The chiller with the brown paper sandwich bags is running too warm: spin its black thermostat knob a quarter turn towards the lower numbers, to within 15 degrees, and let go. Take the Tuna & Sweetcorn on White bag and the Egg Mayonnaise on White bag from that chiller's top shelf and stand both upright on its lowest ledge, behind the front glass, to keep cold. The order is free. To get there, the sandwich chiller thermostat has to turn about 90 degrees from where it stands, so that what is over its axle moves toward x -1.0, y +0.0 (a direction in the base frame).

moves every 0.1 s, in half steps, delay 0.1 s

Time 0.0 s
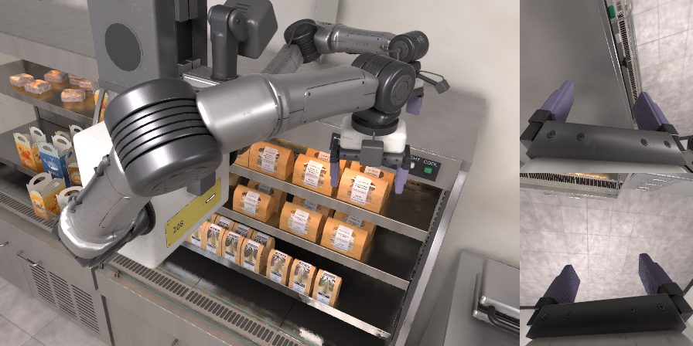C533 R553596393511599507597491476094e480553345 L602612500510599494416505446094e541581559

hold
B498500505
B494500519
B488500537
B483500554
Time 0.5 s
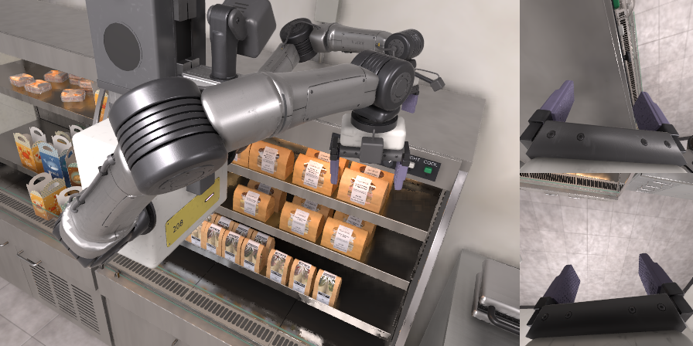C533 R553596399511599508598491481094e483553348 L598612508510599494419505442094e533581564

B480501564
B479502567
B480503564
B484504554
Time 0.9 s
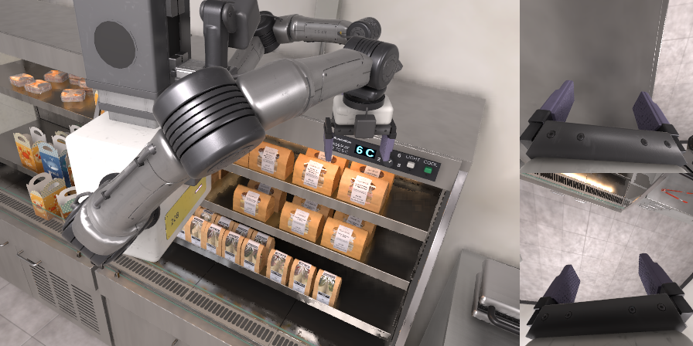C533 R552596425509599510600491502094e493553359 L573612541511599496433505426094e502581581

B489503539
B494501520
hold
hold
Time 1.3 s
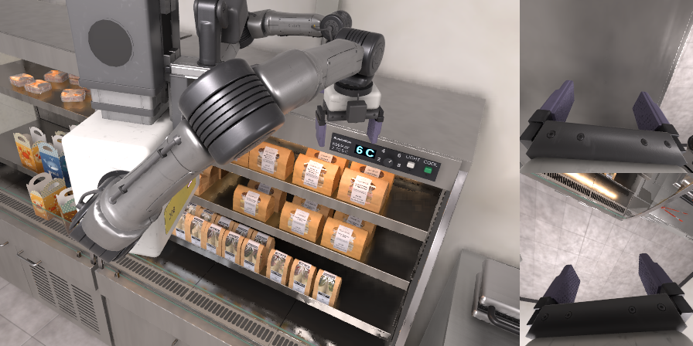C533 R551596432508599510599491507094e497553364 L566612549511599497437505423094e489581586

hold
hold
hold
R503502504503502499500 L493496496
R508506507506502501494 L485490490
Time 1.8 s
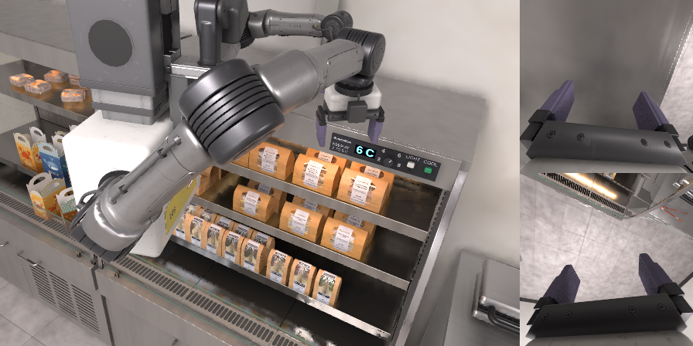C533 R552596432508599510599491507094e497553364 L566612549511599497436505423094e489581586

R515514515514504503500 L471478482500498500500
R522518522520508504487 L460468473498496499500
R528526527527510506500 L443456462498494499500
R533528532532512504487 L433450456498494499500
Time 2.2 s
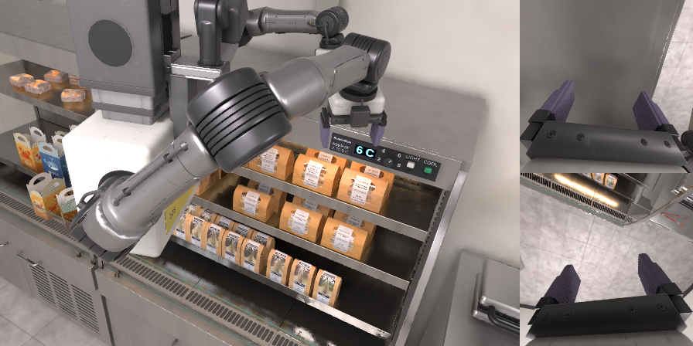C533 R555599435507598521600493501083e501557363 L560607544512599497438505422094e485579586

R537530536536514506500 L426444452498494499500
R537530536536514506493 L426444452498494499500
R539532537536514506500 L424444451498494499500
R537530536536514506493e531542490 L429448451497494501500
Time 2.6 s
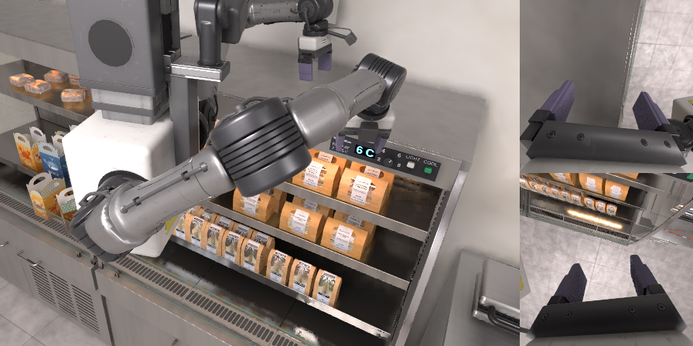C533 R562605443505590543600498491068e509566360 L545596534513599497442505419094e477574585

R537530536536512506500e532544492 L436454458497496501500
R538530535536512506494 L449462467499496502500
R538530535537514504500 L465474476
R538528535537514504496 L479482484500498500500
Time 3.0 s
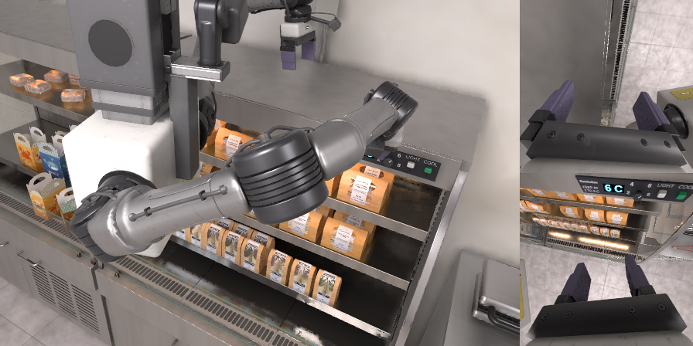C533 R570611450506576564598507482055e515576358 L533587526513599496444504417094e472568582

R535530536536516506500
R531532535534516505500 L497498498
R527536533533518502500
R525536532534520501500
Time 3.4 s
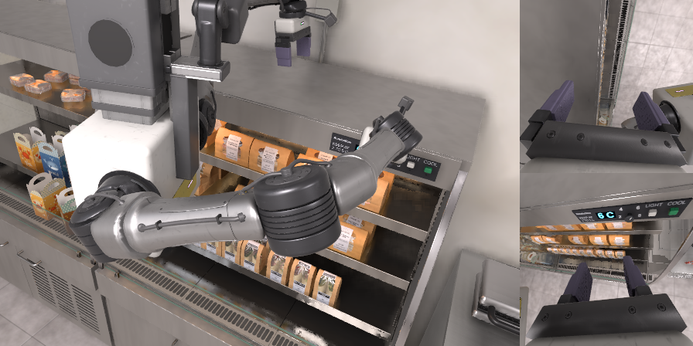C533 R578618459513556581595517473051e521588357 L531586525513599496445504417094e471567581

R525536532534520501500
R525536534533520502500
R525538532531520501500
R524536531531520501500
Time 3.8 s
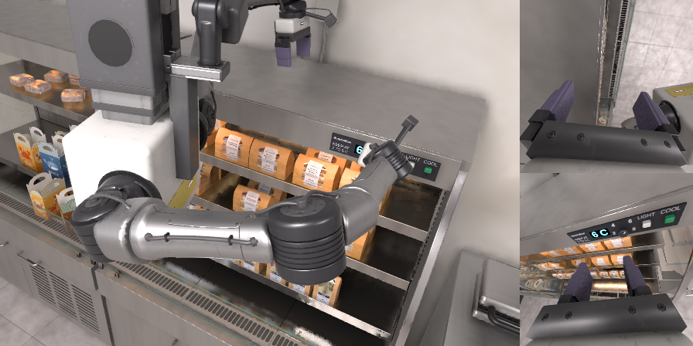C533 R583625465524539589591524465051e526600357 L531586525513599496445504417094e471567581

R522538530533520502500
R524536531533520502500
R525536530531520501500
R523534529531520501500
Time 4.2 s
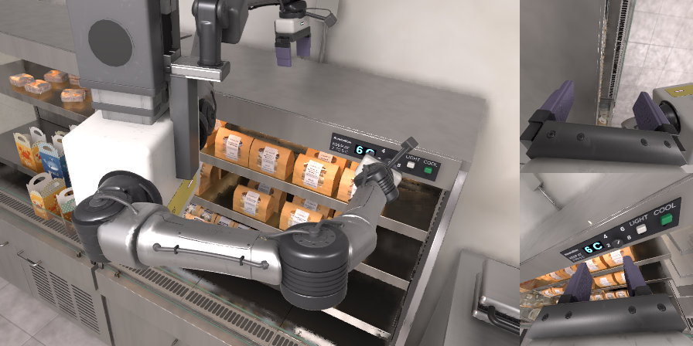C533 R587633471536519591585534459051e530616360 L531586525513599496445504417094e471567581

R520532525527518501500
R516526520522516501500
R511516513516510500500
R508512507510506499500
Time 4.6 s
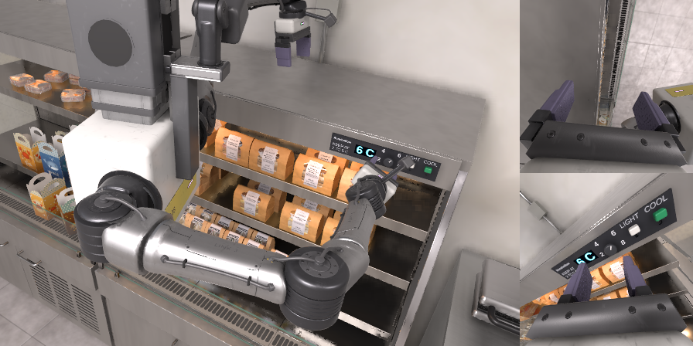C533 R591639476547503588579543456051e531631364 L531586525513599496445504417094e471567581

hold
R502500501502502501500
R500500500
hold
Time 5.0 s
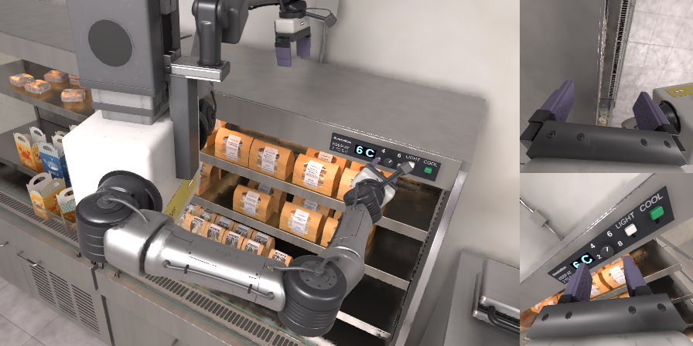C533 R592639476549500587578544456051e531633364 L531586525513599496445504417094e471567581

hold
R506500510500500500497
R513500521500500500493
R524500536
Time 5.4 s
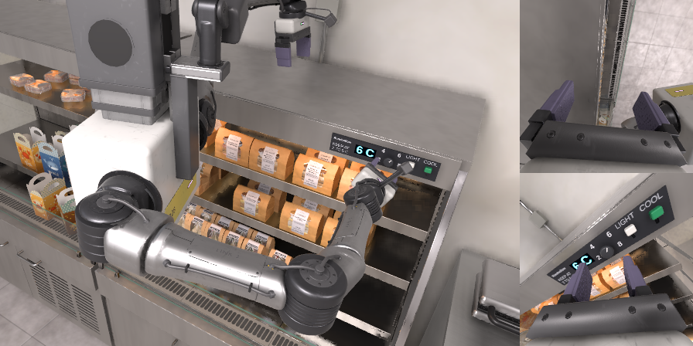C533 R594640479549500587578544456045e532633367 L531586525513599496445504417094e471567581

R529502543500500500492
R527502542
R520500534
R515500522
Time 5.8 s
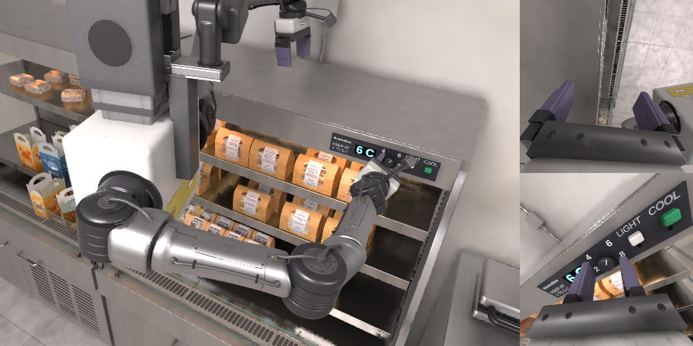C533 R599640487549500587578544456041e534636377 L531586525513599496445504417094e471567581

R509500517
hold
hold
hold
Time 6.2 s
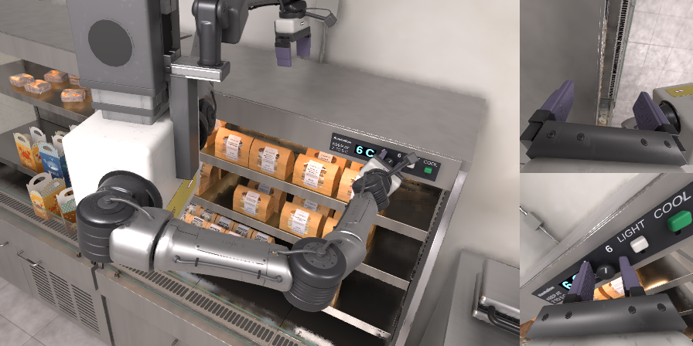C533 R600640489549500587578544456041e534636379 L531586525513599496445504417094e471567581

R500500500500500500460
hold
hold
hold
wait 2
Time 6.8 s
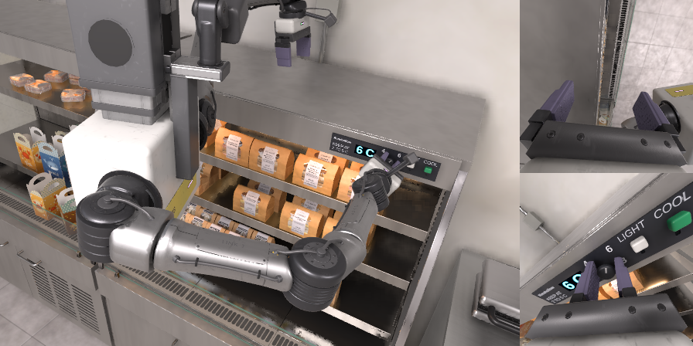C533 R600640489549500587578544456026e534636379 L531586525513599496445504417094e471567581

hold
hold
R501500498493500487500
R501500498485500473500
R501502498473500450500
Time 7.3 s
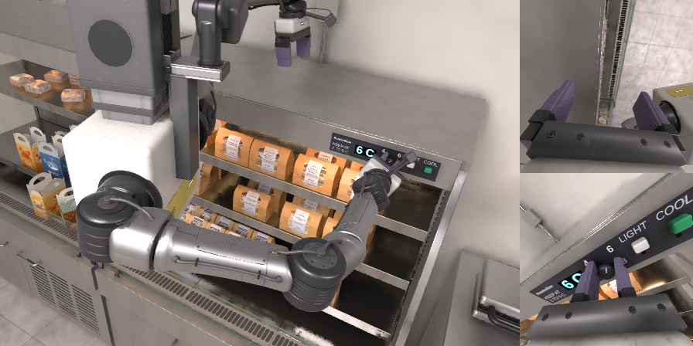C533 R600640489549500587582535454026e534636379 L531586525513599496445504417094e471567581

R501502498462500433500
R501502498454500422500
R501502498453500417500
R501502498451500416500
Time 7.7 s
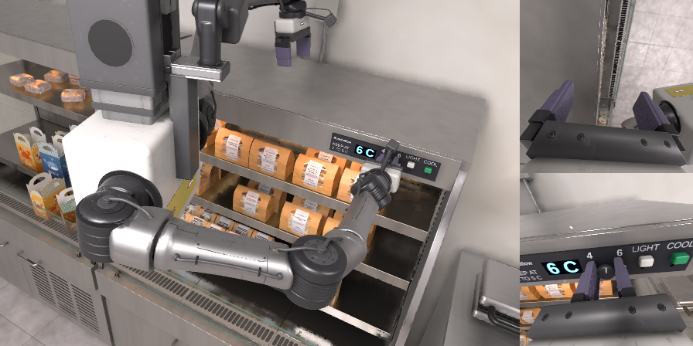C533 R600640489549500587585476453026e534634379 L531586525513599496445504417094e471567581

R501502498451500416500
R501502498453500419500
R501502498456500423500
R501502498465500439500
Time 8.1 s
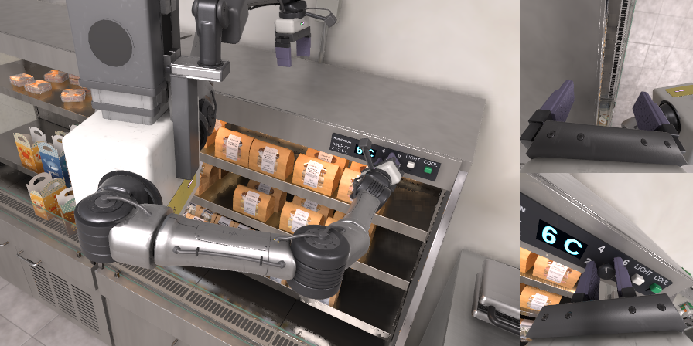C533 R599640489549500587554421470026e535626380 L531586525513599496445504417094e471567581

R503502499476500461500
R503502499487500482500
hold
hold
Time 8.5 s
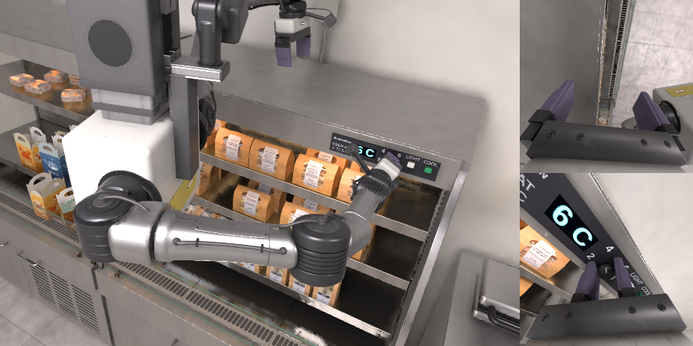C533 R599640489549500587538410478026e535623381 L531586525513599496445504417094e471567581

R500500500500500500500
hold
hold
hold
R500500500500500500516
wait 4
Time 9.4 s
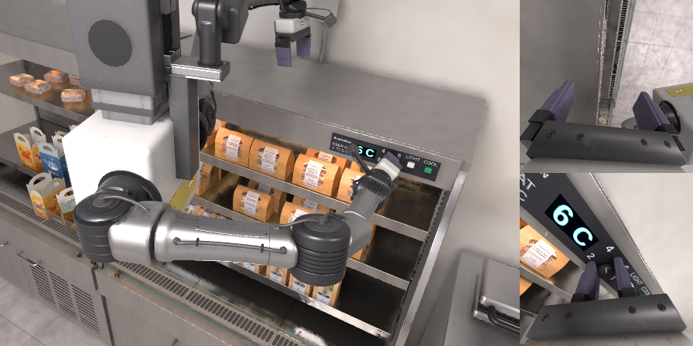C533 R599640489549500587538410478039e535622381 L531586525513599496445504417094e471567581

hold
hold
hold
R496500491
R489502478
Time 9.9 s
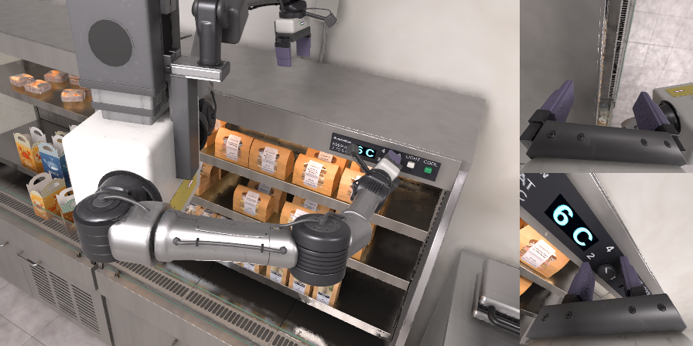C533 R599640488549499587538410478042e535622380 L531586525513599496445504417094e471567581

R479502459
R466502447502502501500
R448502437505504503500
R434508434510506506500
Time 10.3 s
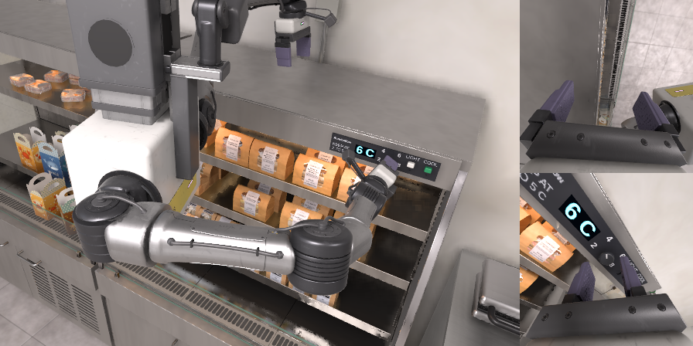C533 R591640476551498586539411475042e533617369 L531586525513599496445504417094e471568581

R419512439517508507500
R409516450525512509500e481502444
R401520459529514509500e484518455
R399524464533516511500
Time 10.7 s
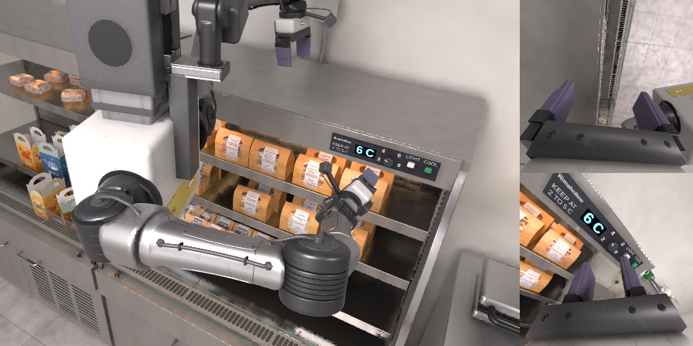C533 R572644466558487580541420457042e529616357 L531586525513599496445504417094e471568581

R396524465534516512500
R396522465534516512500
R398522466534516512500e488578480
R399522467533516511500
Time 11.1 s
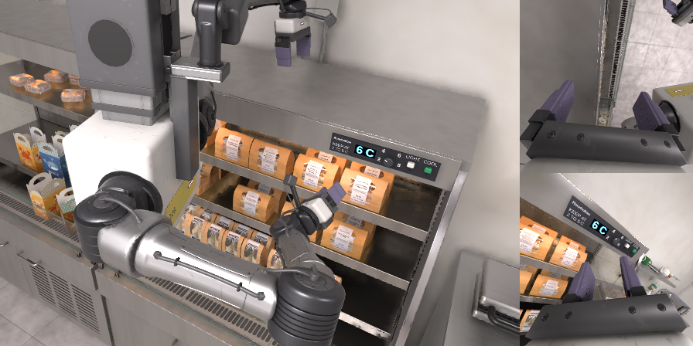C533 R551649458569476568542436435042e526630351 L531586525513599496445504417094e471568581

R414518470529514509500
R427518475525512509500
R450512484519510506500
R468506491511506504500
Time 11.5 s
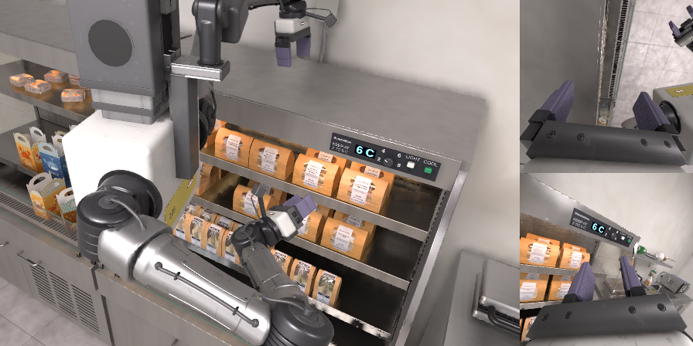C533 R538652453576471558539450423042e523645350 L531586525513599496445504417094e471567581

R486502497
hold
hold
R500500500
B500501501
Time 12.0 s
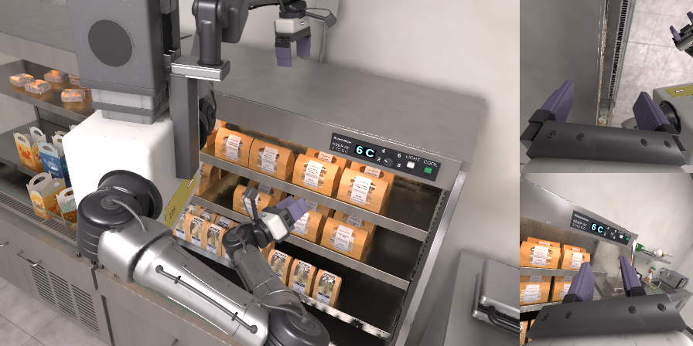C533 R537652453576470557539450422042e523647350 L531586525513599496445504417094e471567581

B495502508
B486504520
B476508536
B467512550
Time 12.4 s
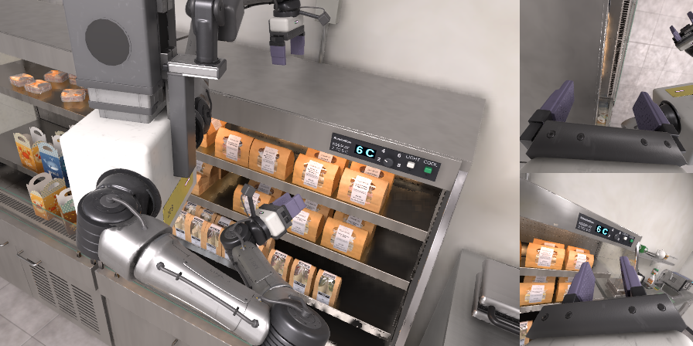C533 R532652460573470561543450425042e523647357 L522586532513599497449504414094e459567585

B460516561
B454520569
B452523575
B452526577
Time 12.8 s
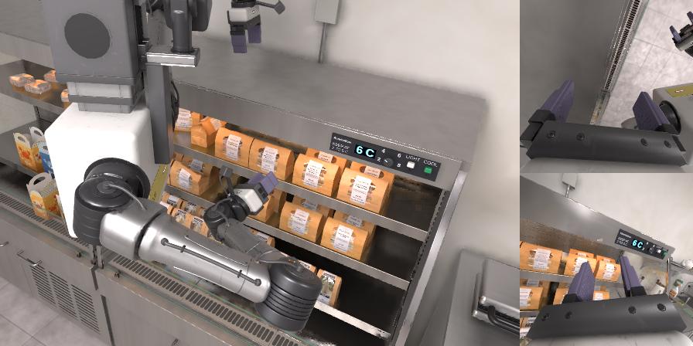C533 R508652492558470576559450436042e523647385 L484586559514599500469504405094e417567596

B455529576
L500498500500500500500 B459530571
B465528563
B472524552
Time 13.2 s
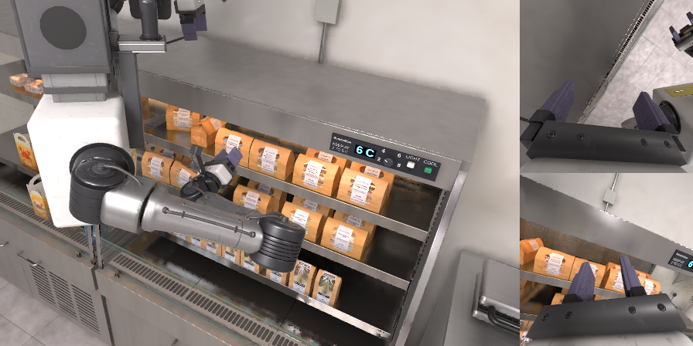C533 R486652516544470585569450447042e519647418 L450585578514599502487504401094e371568603

B481518539
B489512525
B495506512
B495505510
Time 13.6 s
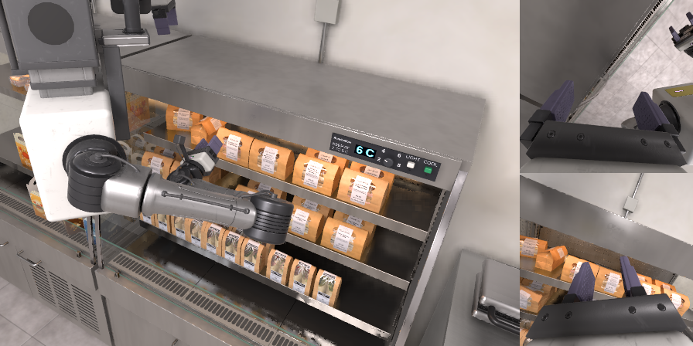C533 R475652527536470588573450453042e516647431 L434585586513599503495504400094e353567604

B490511521
R499500502502500501500 L499500502 B483520537
B476529552
B471536563
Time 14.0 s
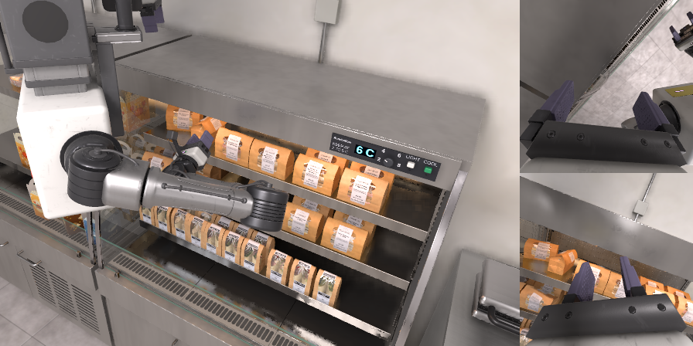C533 R463652539528470591577451460042e511647447 L416586593513599504504504400094e334567604

B469543571
B469547575
B471549576
B476548574
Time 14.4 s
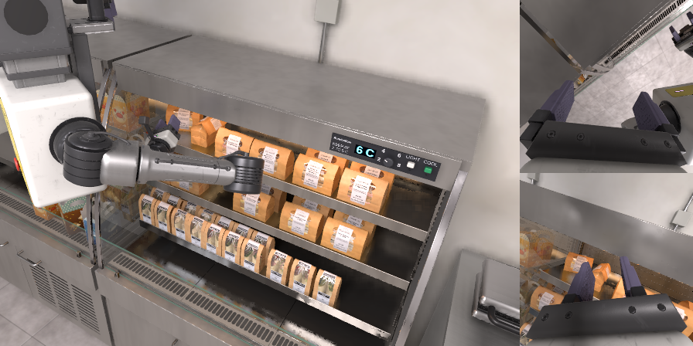C533 R425652567506470595585451479042e496647485 L366586609512599507528504404094e290568601

B481546569
R501500498 B485540560
B489532548
B493523534
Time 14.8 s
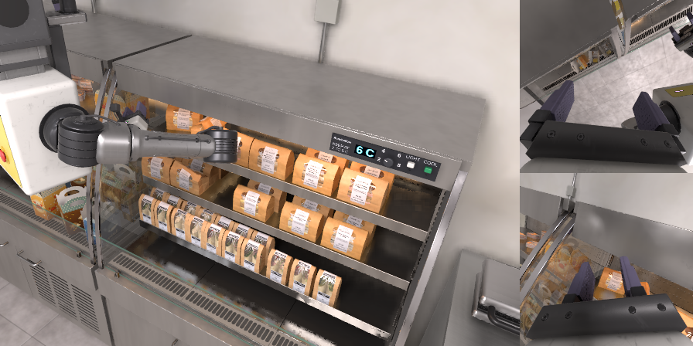C533 R399652583492470595587451492042e480648516 L335585616510599509542504409094e256568594

B497513519
hold
hold
hold
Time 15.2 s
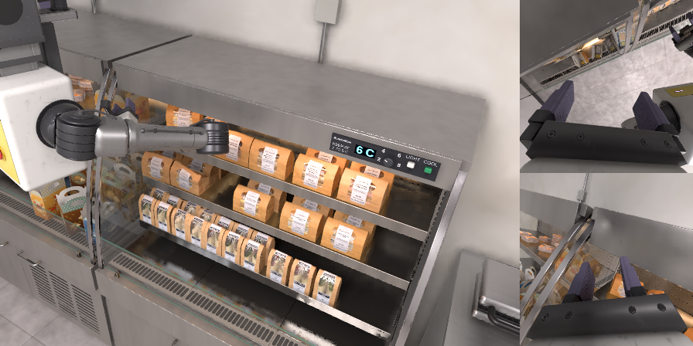C533 R394652586489470595587451495042e476648522 L329586616510599509545504411094e250567593

hold
hold
hold
R500506500 L500506500
R500516500e500516500 L500516500e500516500
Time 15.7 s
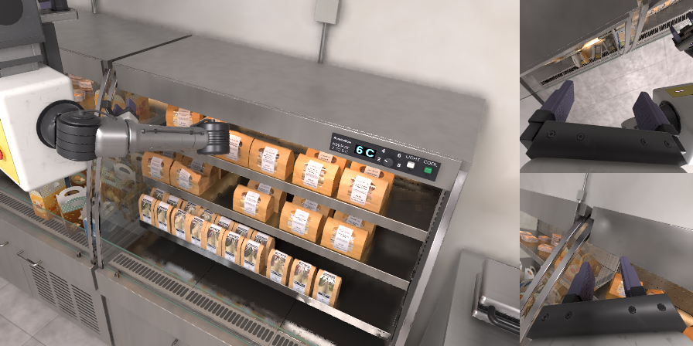C533 R394653586489470595587451495042e476648522 L329586617510599509545504411094e250568593

R500526500e500528500 L500526500e500528500
R500536500e500538500 L500536500e501538498
R500544500e500544500 L500544500e500542500
R500556500e498552499 L500556500e496550503
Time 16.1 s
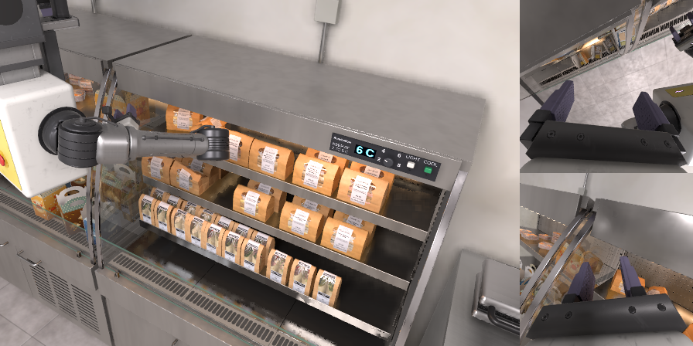C533 R394660586489470595587451495042e476655522 L329593617510599509545504411094e250575593

R500554500e498550499 L500554500e498550503
R500546500e500546500 L500546500e499546502
R500542500e500544500 L500542500e500544500
R500544500e500544500 L500542500e500544500
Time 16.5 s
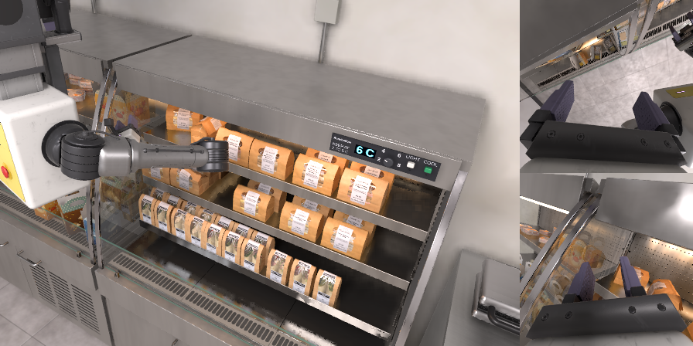C533 R394670586489470595587451495042e476665522 L329603617510599509545504411094e250585593

R500546500e500544500 L500544500e500544500
R500542500e500542500 L500542500e500542500
R500538500e500540500 L500540500e501540498
R500542500e500542500 L500542500e500542500
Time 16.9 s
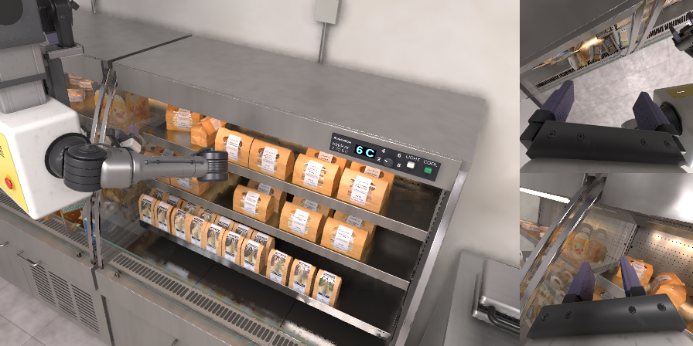C533 R394679586489470595587451495042e476674522 L329612617510599509545504411094e250593593

R500542500e500542500 L500542500e500542500
R500542500e500542500 L500542500e500542500
R500542500e500542500 L500542500e500542500
R500544500e500544500 L500544500e500542500
